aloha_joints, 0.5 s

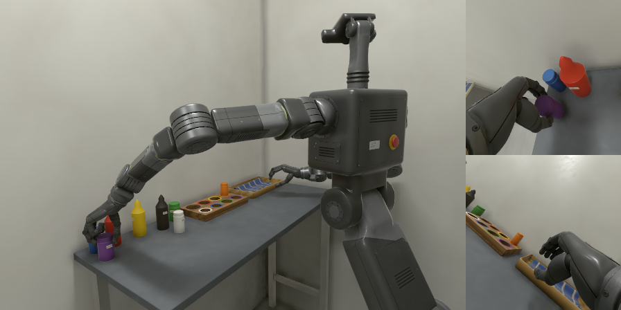R joints 21 42 -48 98 0 7 42, 492 -84 93, 55 54 -64, 45 45 77, 31, tips 15 24 124, 21 70 125, 4 70 125, -12 71 122, -28 73 109. L joints 57 89 -89 75 58 -38 69, 347 726 61, -1 0 -100, -53 -85 0, 42, tips 15 -18 124, 23 -75 125, 6 -74 125, -9 -40 61, -21 -39 55. Torso joints 391. Base. Camera -572 827 448, 84 -53 -16, -54 -84 -3
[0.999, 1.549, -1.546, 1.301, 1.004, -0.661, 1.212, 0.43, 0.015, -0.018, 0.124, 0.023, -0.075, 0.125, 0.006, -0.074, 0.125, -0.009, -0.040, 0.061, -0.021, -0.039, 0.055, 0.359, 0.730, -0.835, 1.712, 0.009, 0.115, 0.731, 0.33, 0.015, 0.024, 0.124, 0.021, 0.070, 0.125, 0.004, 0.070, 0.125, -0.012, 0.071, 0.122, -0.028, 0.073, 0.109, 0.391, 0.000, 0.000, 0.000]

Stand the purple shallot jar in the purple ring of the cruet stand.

[1.028, 1.595, -1.507, 1.357, 1.021, -0.722, 1.171, 0.28, 0.016, -0.027, 0.123, 0.023, -0.069, 0.124, 0.006, -0.070, 0.124, -0.010, -0.041, 0.057, -0.021, -0.041, 0.051, 0.358, 0.731, -0.834, 1.712, 0.009, 0.116, 0.731, 0.32, 0.015, 0.023, 0.124, 0.021, 0.070, 0.125, 0.004, 0.071, 0.125, -0.012, 0.071, 0.122, -0.028, 0.073, 0.109, 0.391, 0.000, 0.000, 0.000]
